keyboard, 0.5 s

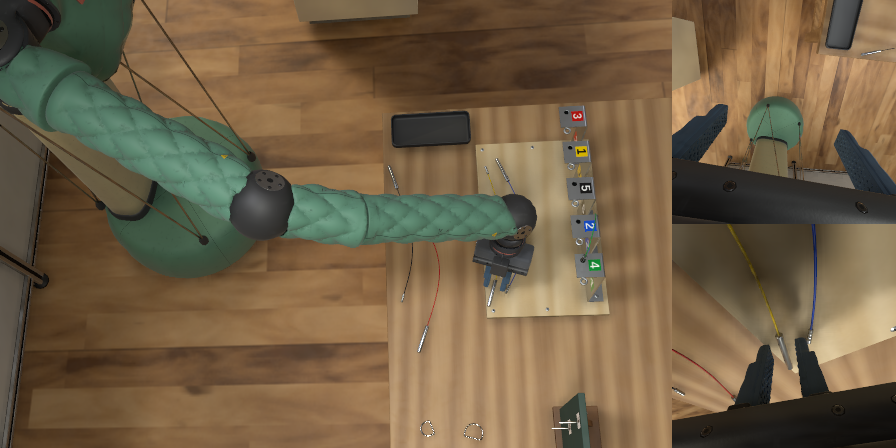R 149 1672 466, -12 93 -35, 95 0 -31, 24. L -138 1296 1000, 0 100 0, -12 0 -99, 110. Camera 1694, -10 93 34, 99 11 0

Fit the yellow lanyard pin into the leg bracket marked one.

R> f5 w1 L> a1 w1
